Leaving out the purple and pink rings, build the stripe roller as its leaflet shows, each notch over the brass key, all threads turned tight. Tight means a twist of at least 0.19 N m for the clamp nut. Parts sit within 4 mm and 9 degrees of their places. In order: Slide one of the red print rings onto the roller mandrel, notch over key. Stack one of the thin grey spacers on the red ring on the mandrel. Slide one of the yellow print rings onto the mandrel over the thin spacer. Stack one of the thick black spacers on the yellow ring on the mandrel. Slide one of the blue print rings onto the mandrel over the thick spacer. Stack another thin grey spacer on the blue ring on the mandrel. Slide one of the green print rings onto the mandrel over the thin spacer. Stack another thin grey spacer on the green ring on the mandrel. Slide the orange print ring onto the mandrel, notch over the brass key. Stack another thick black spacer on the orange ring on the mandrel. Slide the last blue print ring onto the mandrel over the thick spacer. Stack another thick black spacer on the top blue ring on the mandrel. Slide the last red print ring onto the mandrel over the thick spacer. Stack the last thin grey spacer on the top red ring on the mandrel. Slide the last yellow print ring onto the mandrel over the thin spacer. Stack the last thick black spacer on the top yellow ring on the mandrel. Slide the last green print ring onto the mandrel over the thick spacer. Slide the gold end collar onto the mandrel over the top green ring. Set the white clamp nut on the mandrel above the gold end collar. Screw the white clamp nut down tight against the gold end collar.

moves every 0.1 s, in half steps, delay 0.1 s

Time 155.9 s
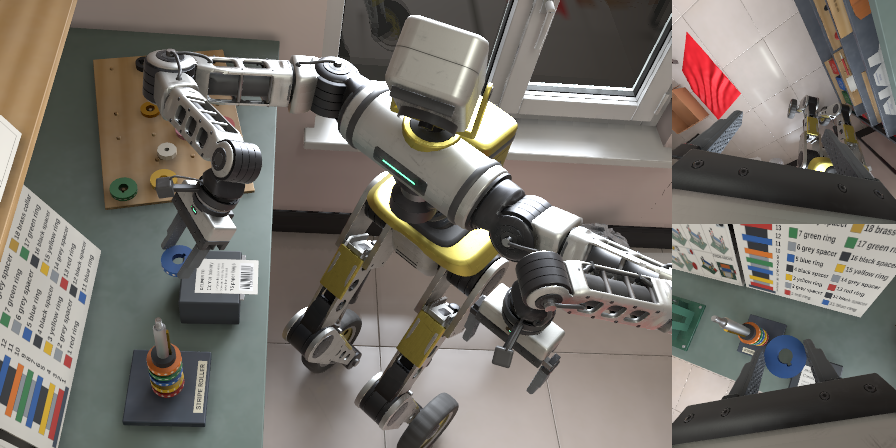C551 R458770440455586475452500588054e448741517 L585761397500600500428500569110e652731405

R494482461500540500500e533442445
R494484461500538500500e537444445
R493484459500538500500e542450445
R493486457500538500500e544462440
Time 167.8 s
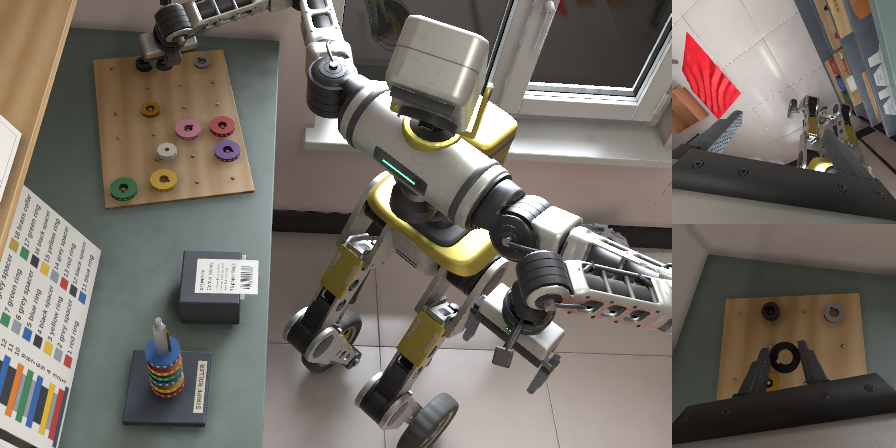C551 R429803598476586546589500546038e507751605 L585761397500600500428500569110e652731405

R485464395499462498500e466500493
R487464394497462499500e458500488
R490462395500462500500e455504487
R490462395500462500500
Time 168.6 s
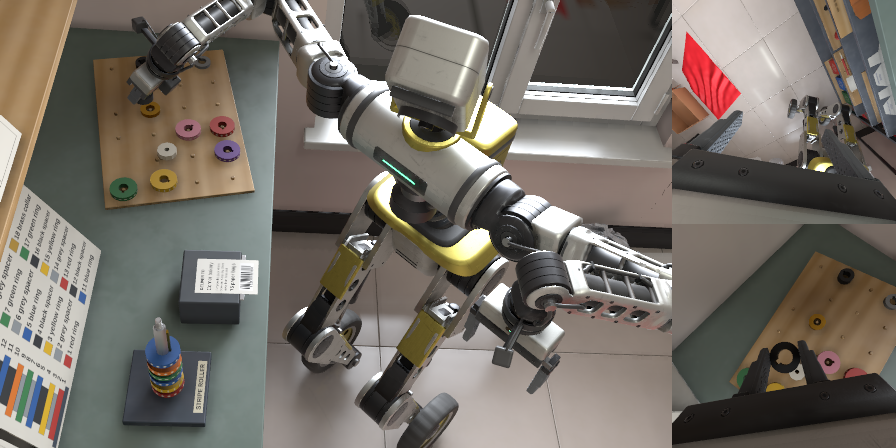C551 R425788553456586526551500586038e489751599 L585761397500600500428500569110e652731405

R502470394500464500500
R504472394500464500500
R507474395499462498500
R510474396497462499500
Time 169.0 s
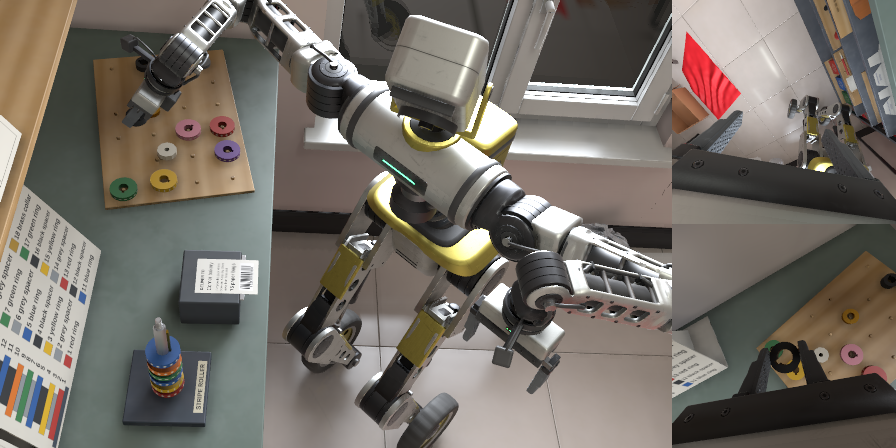C551 R426780528450586512522499598038e471751588 L585761397500600500428500569110e652731405

R512474397498462501500
R514476396500462500500
R518480394500462500500
R520480394498462501500
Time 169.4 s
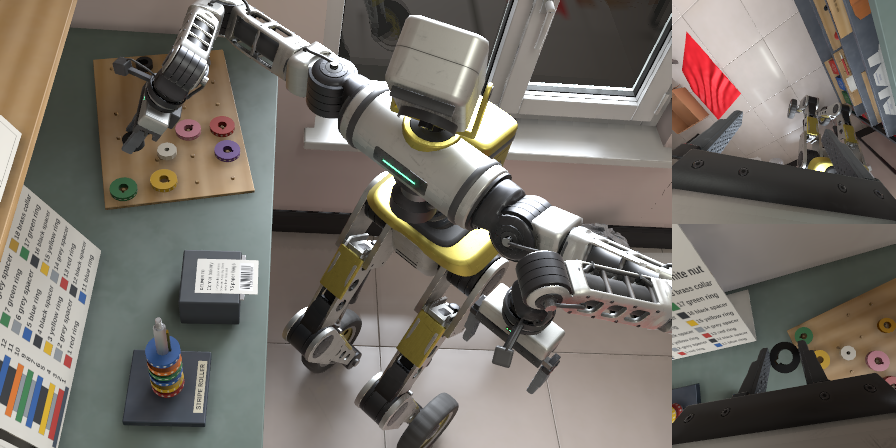C551 R429776509449586499497500600038e462751578 L585761397500600500428500569110e652731405

R521480397498462501500e459490430 Le500500500
R523482397500462500500e464484426
R527484397500462500500
R529486396500462500500
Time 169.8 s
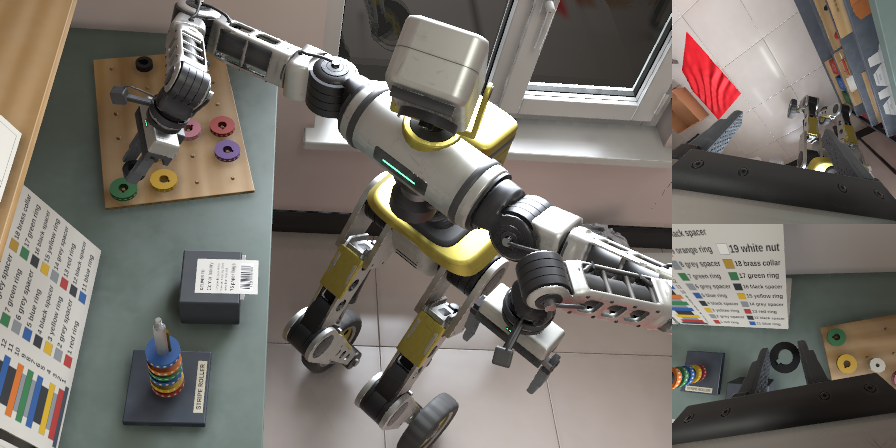C551 R433771486451586485470500595038e453749562 L585761397500600500428500569110e652731405

R532486397498462501500
R532486397498462501500
R532486397498462501500
R532486397499462498500
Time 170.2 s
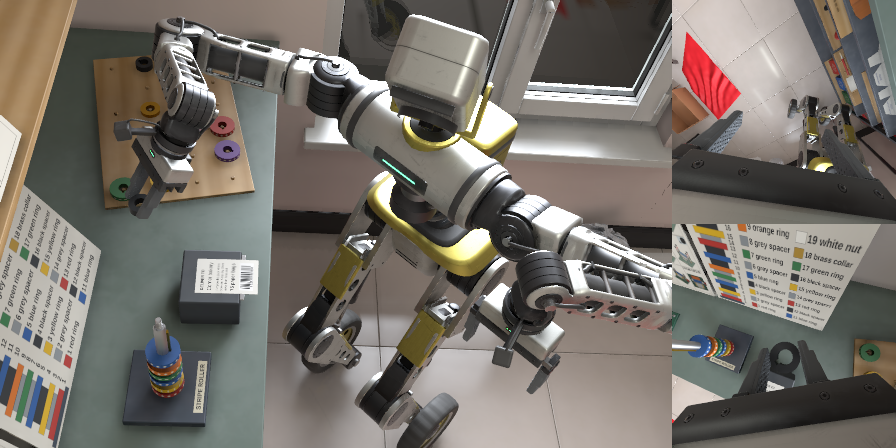C551 R440768464457586472444500583038e447747545 L585761397500600500428500569110e652731405

R534486396500462500500
R534488396498462501500
R534488396498462501500
R531490395498464501500e511488424
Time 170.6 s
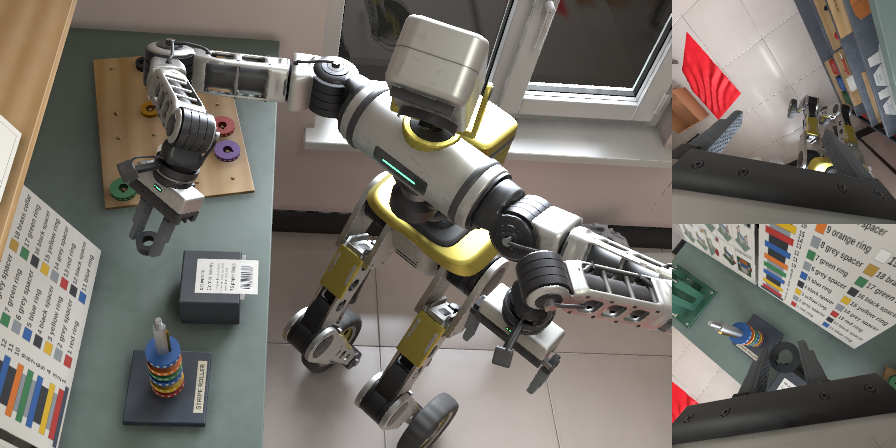C551 R447766442467586461423500564038e446746527 L585761397500600500428500569110e652731405

R526494399498468501500
R522500410500474500500
R515504428500482500500
R508508447498488501500
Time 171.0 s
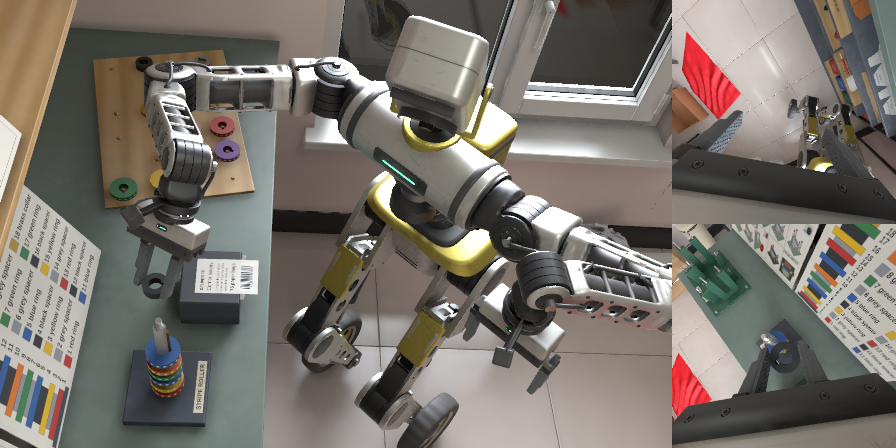C551 R454764419478586454410500543038e450744508 L585761397500600500428500569110e652731405

R503506466498492501500
R501504478
R501504487499498498500
R501502491
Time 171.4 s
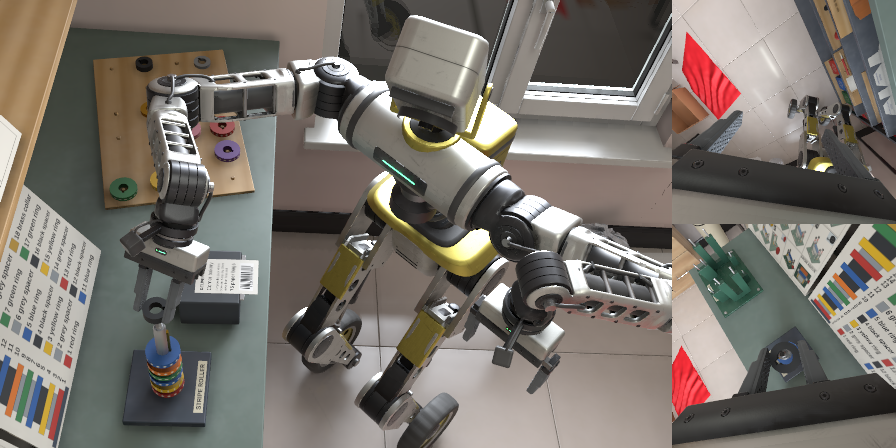C551 R454766412480586452408500538038e452744504 L585761397500600500428500569110e652731405

hold
hold
hold
R503518501501500502500
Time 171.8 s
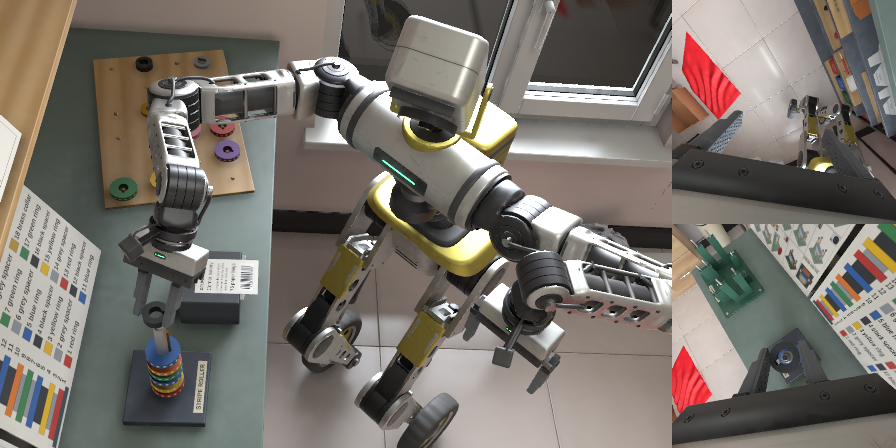C551 R454766411481586452407501538038e452744503 L585761397500600500428500569110e652731405

R504536500
R504540500
R500532500
R500528500
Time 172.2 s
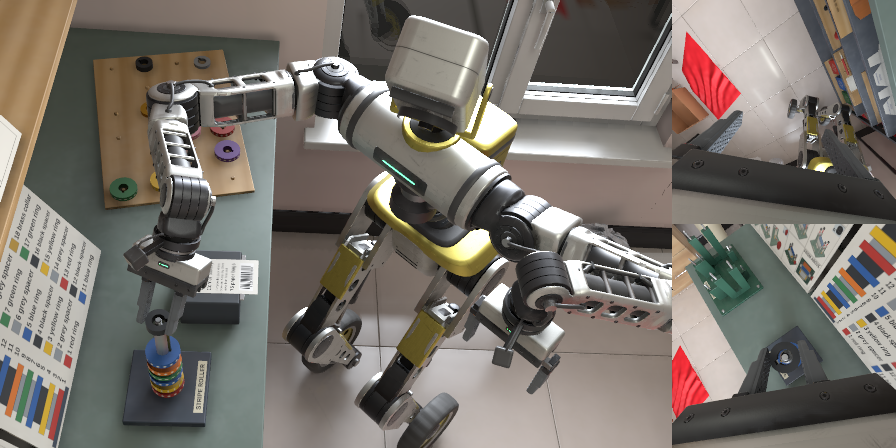C551 R455772411480586452407500538038e451747504 L585761397500600500428500569110e652731405

R500526500
R500522500
R500518500
hold
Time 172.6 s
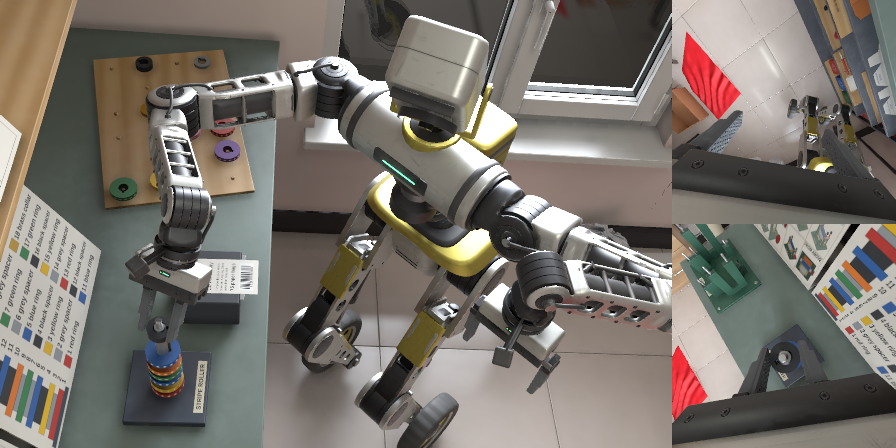C551 R455778411480586452407500538038e451750505 L585761397500600500428500569110e652731405

hold
hold
R500522500
R500544500
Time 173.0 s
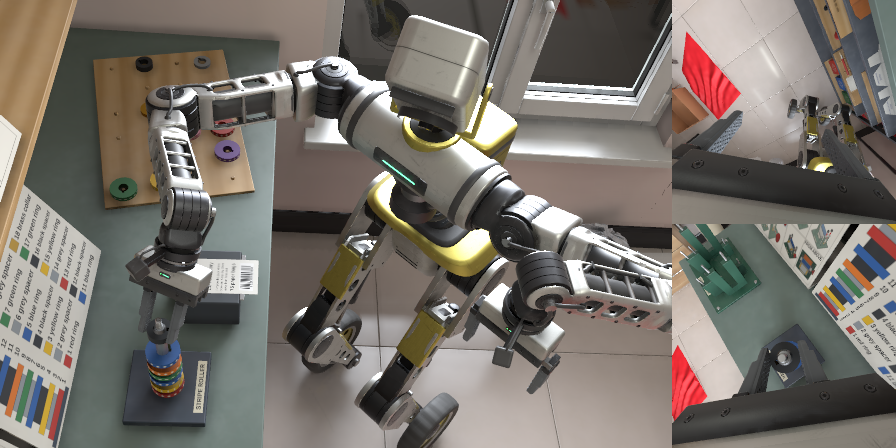C551 R455778411480586452407500538038e451750505 L585761397500600500428500569110e652731405

R500556500
R501550502
R501540502
R500526500500500500511
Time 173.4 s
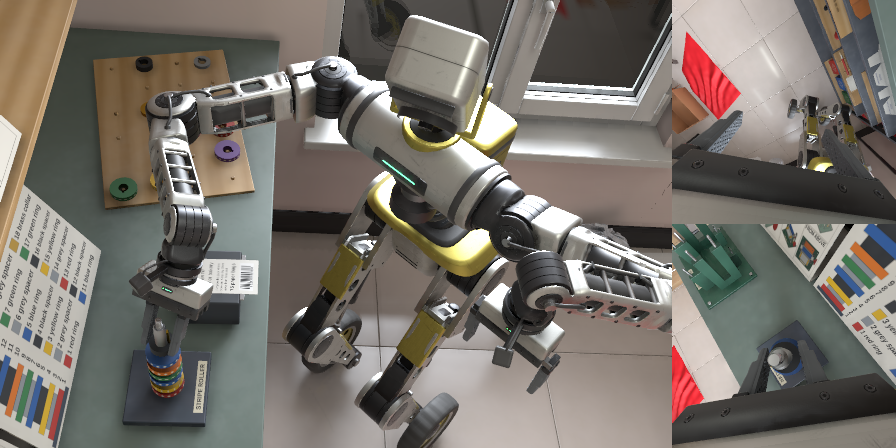C551 R455789411480586452407500538038e450755506 L585761397500600500428500569110e652731405

R500512500
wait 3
R500500500
hold
hold
R509490522
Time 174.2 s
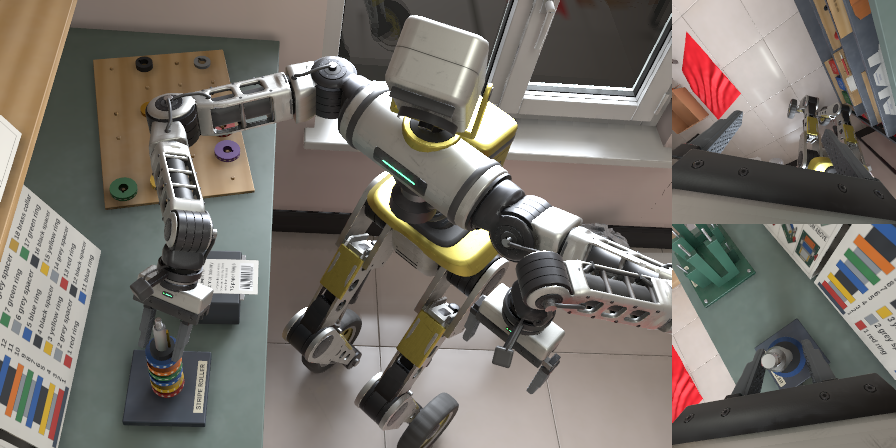C551 R455792411480586452407500538050e450757507 L585761397500600500428500569110e652731405

R518478547500500500516
R521466574502502499500
R515462591504506498500
R494464603507514497500
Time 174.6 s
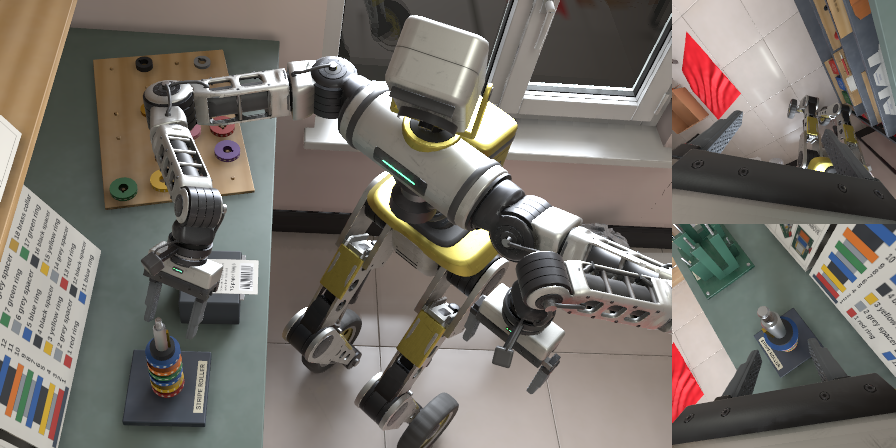C551 R459785425480586453408500540066e447755517 L585761397500600500428500569110e652731405

R474470607510522493500
R457474608514528492500
R451478608514530492500e500476576
R456486610514530492500
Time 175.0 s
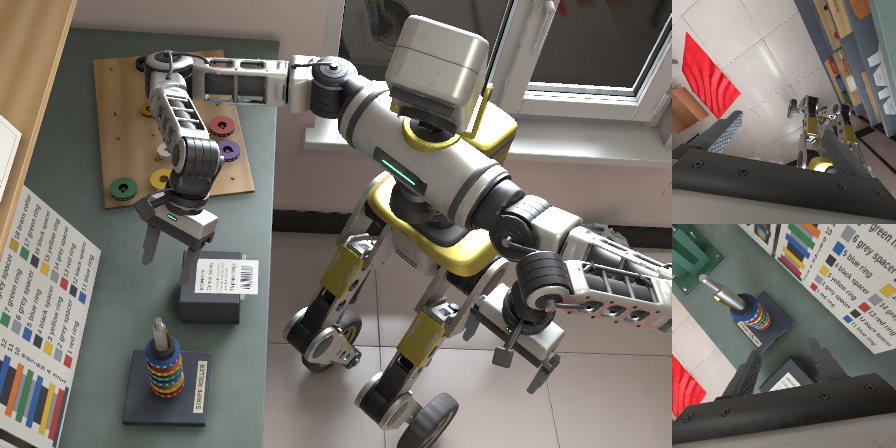C551 R452780445477590463415500553066e446752529 L585761397500600500428500569110e652731405

R468496614513530490500
R480508615513528490500
R489516616511526491500
R498522616509526490500
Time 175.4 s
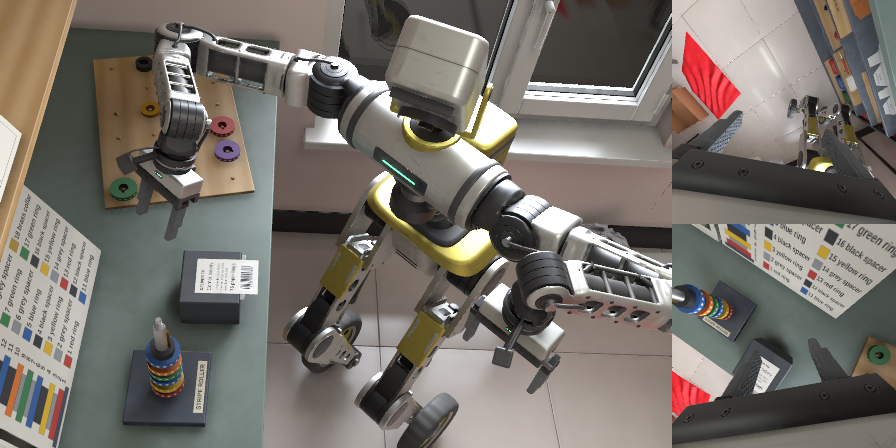C551 R446780469476594476429500570066e448750548 L585761397500600500428500569110e652731405

R504528616509524490500
R510532613509522492500
R512534610508522492500
R516536608507520491500
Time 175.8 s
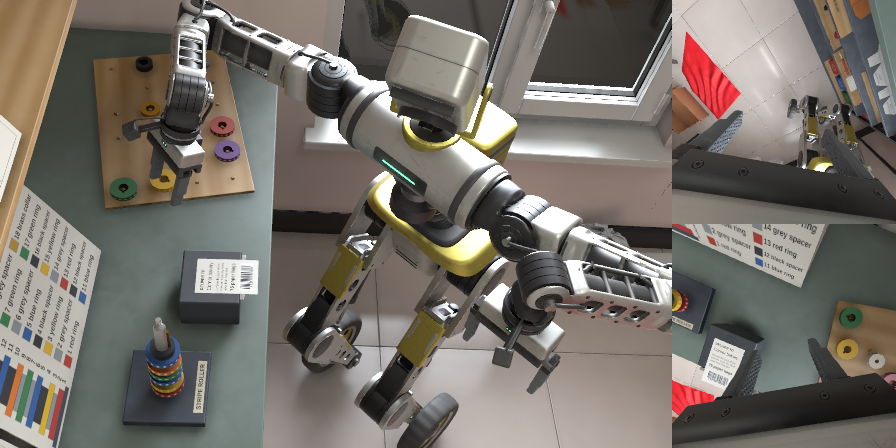C551 R447786493479597485442500581066e456751569 L585761397500600500428500569110e652731405

R519536609507520491500
R521538609507520491500
R522540606505518491500e598494580
R524542605505518491500
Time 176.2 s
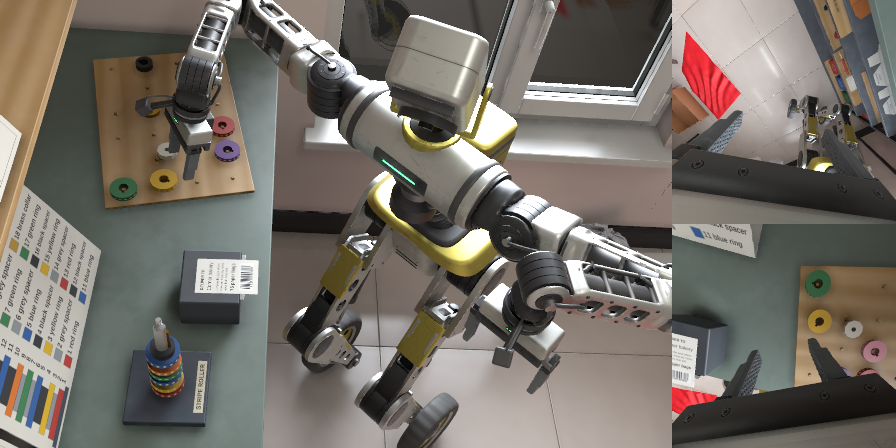C551 R451794516484598492454500589066e473750589 L585761397500600500428500569110e652731405

R525542604504520489500
R526542606504520489500
R524540607503518492500
R524540605503518492500e609492525
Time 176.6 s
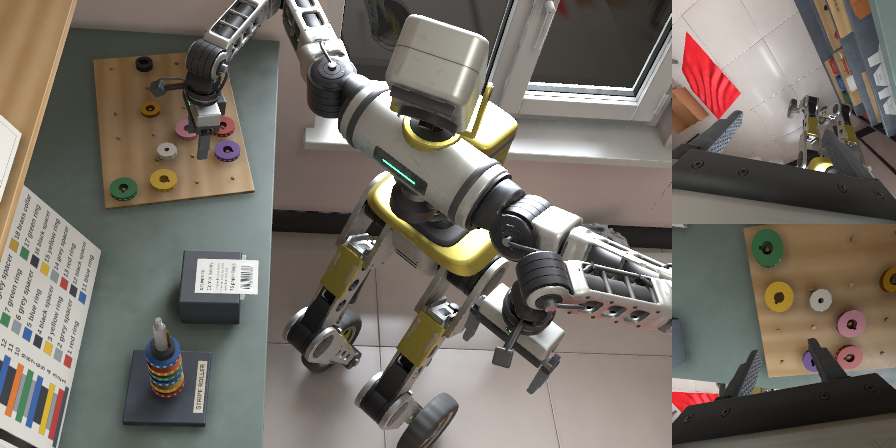C551 R457803539490599496467500594066e496748602 L585761397500600500428500569110e652731405

R525542604503518492500e600496514
R523540599503518492500e586494507
R522536593503516492500e567492499
R519528575503512492500e549494498
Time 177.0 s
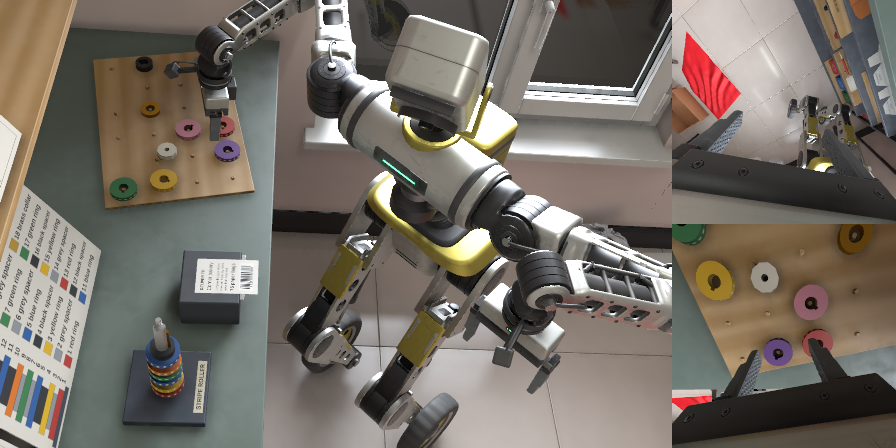C551 R462812561496600499480500598066e518746606 L585761397500600500428500569110e652731405

R514522557502510495500e534498498
R508514538501508497500
R504510524501504497500
R504506515501502497500
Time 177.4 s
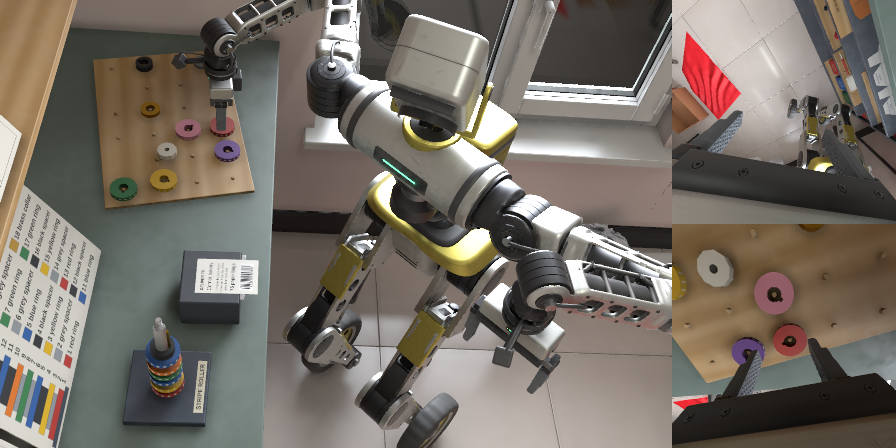C551 R464816572499600500486500599066e527745606 L585761397500600500428500569110e652731405

R504504509
hold
hold
hold
R499516498
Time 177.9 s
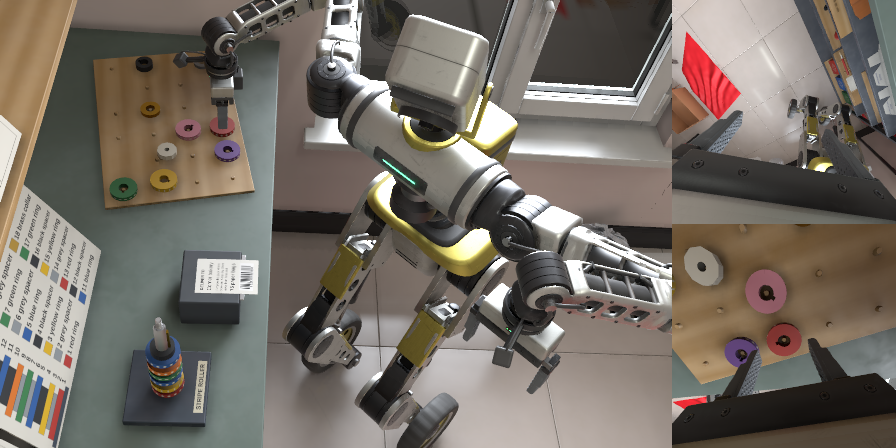C551 R465817573500600500487500599066e527745605 L585761397500600500428500569110e652731405

R499532498500502500500
R497538499
R500536500
R500528500e485488500
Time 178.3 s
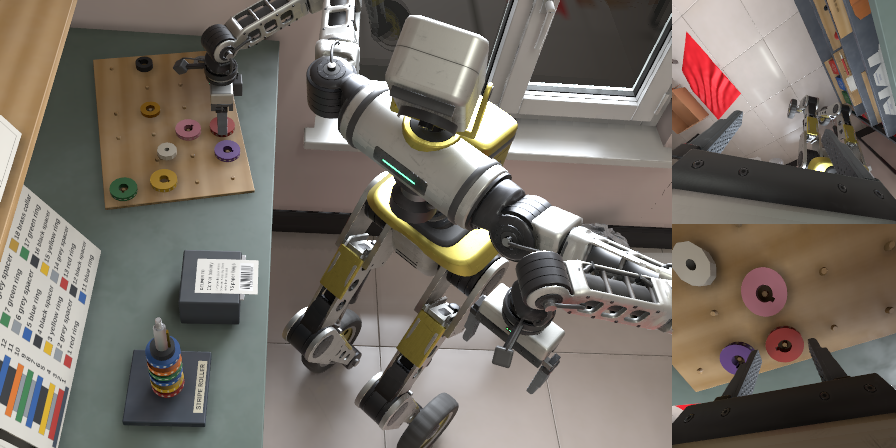C551 R465822573500600500488500599066e526746606 L585761397500600500428500569110e652731405

R500518500e487480499
hold
hold
hold
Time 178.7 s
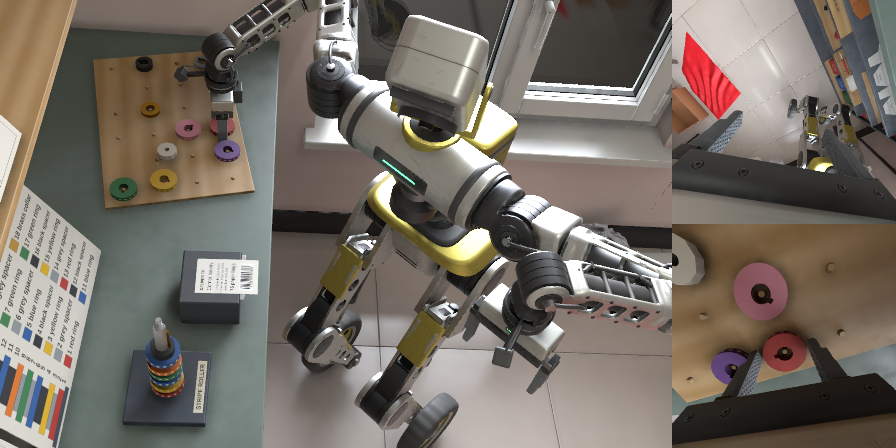C551 R465827573500600500488500599066e523744606 L585761397500600500428500569110e652731405

R500500500500500500460
R500500500500500500460
R500500500500500500460
R500500500500500500490
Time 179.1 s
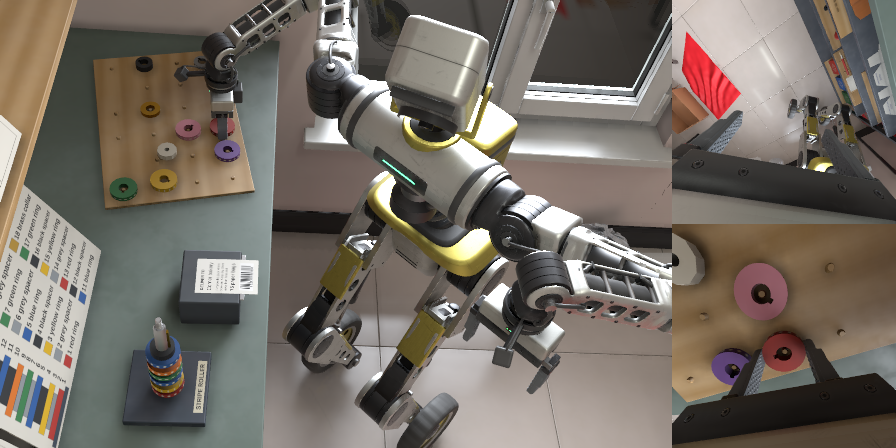C551 R465826573500600500488500599055e523744606 L585761397500600500428500569110e652731405

R500500500500500500490
R500500500500500500490
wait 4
R499476498
R498450490500498500500
R499436463500490500500
R498434435500484500500e478492499
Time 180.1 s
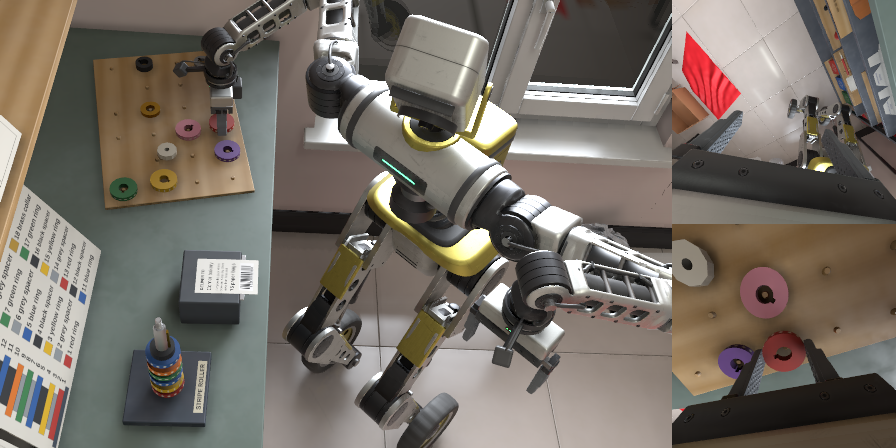C551 R465821572500600500487500599055e524742605 L585761397500600500428500569110e652731405

R495444413500478500500e452502501
R492454401499476498500
R493462397499474498500
R494464396498474501500
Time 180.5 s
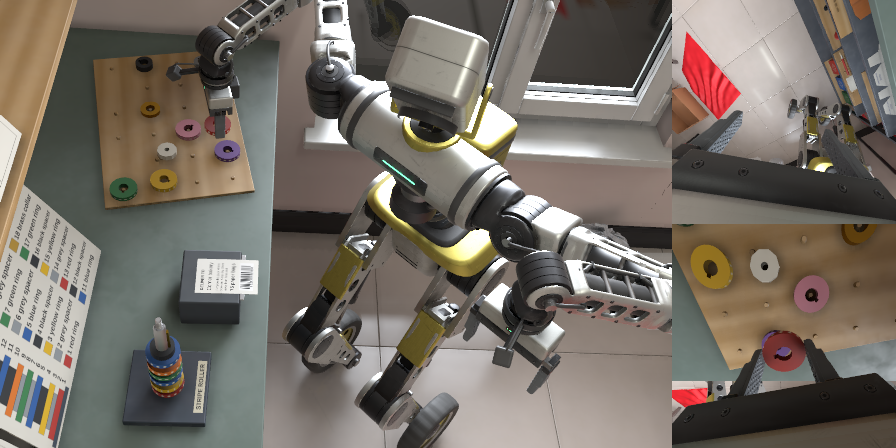C551 R464809556500600501473499596055e515741605 L585761397500600500428500569110e652731405

R494466394498474501500
R494466394500474500500
R493466397499474498500
R493464397499474498500
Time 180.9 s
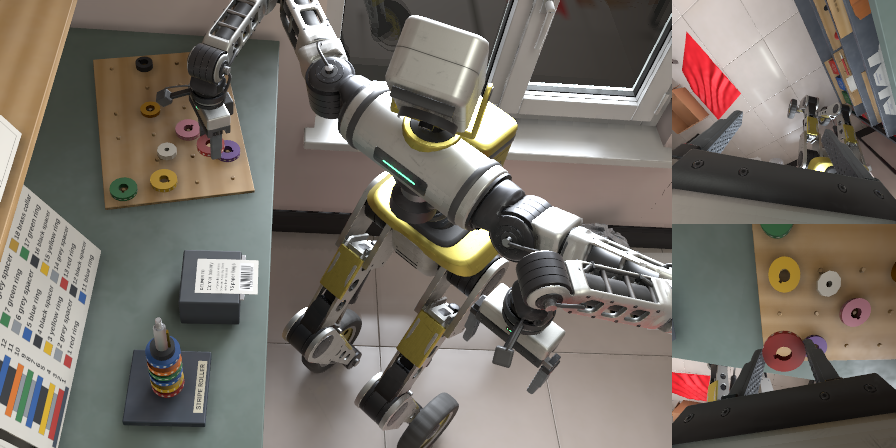C551 R463801533500600501455499589055e491744599 L585761397500600500428500569110e652731405

R494464396500474500500
R494464394498474501500
R492464395498474501500
R492466395500474500500e415520384 Le500498500
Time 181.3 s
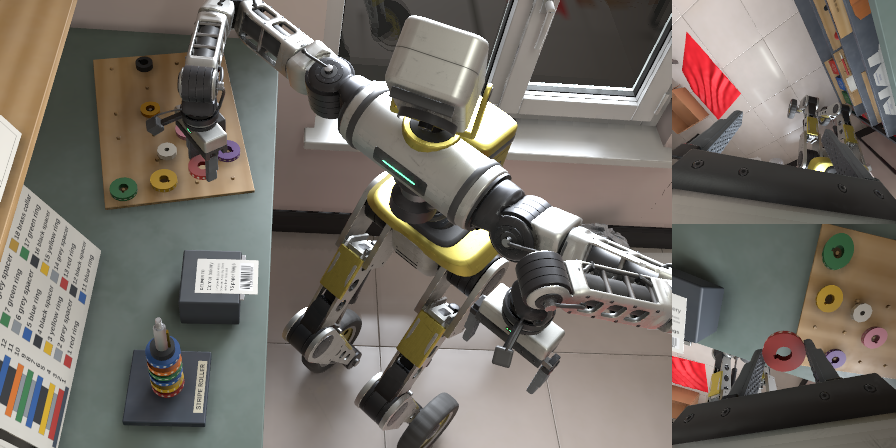C551 R461793508500600500437500577055e461752576 L585761397500600500428500569110e652731405

R494466394500474500500
R494464394498472501500
R494466396498472501500e458494383
R494466396500474500500e473470392 Le500500500
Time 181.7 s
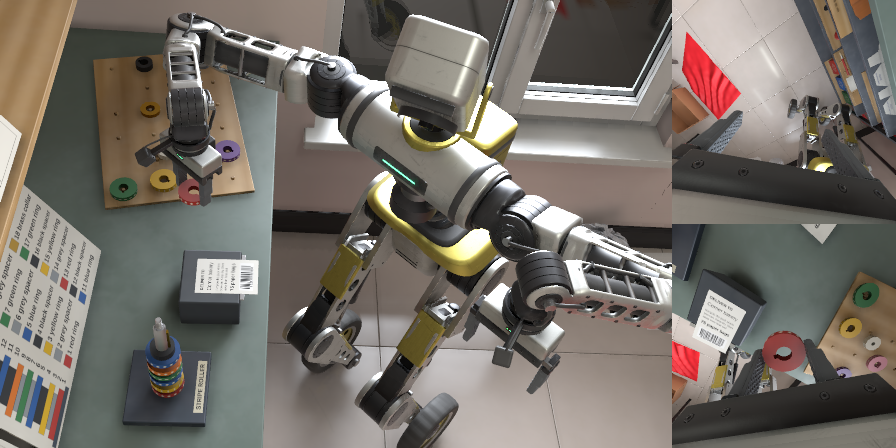C551 R460786489500600500424500565055e450754557 L585761397500600500428500569110e652731405

R494464396500474500500e484450398
R494464396498474501500e496438404
R494464396498474501500e505434411
R494464394498474501500e513440409
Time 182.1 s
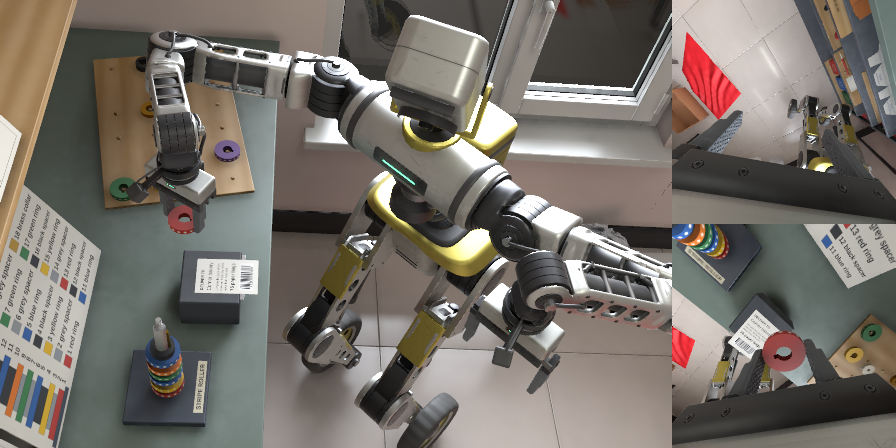C551 R458779467500600501413500549055e446745534 L585761397500600500428500569110e652731405

R492464395498474501500e519458407
R492466395497474499500e527462401
R494468394500474500500e538462401
R494470394498474501500e546468400
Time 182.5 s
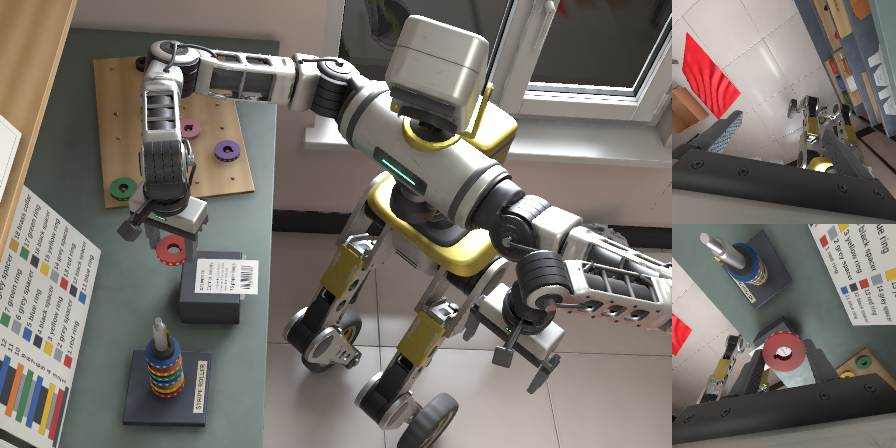C551 R457771444500600501405500532055e451734513 L585761397500600500428500569110e652731406

R493480398498476501500e551482402
R491490408498482501500e554496407
R494500426498488501500
R496506445498492501500
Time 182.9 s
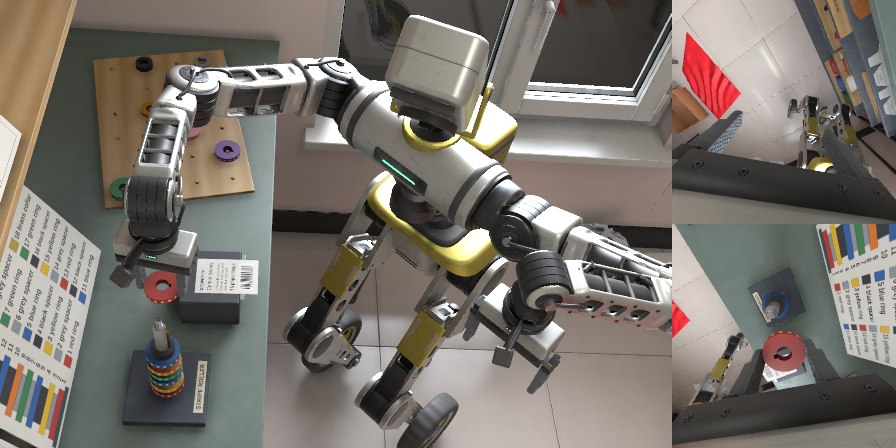C551 R456766423500600501401500516055e462729492 L585761397500600500428500569110e652731405

R495508463498494501500
R496508476
R498504486500498500500
R499502492
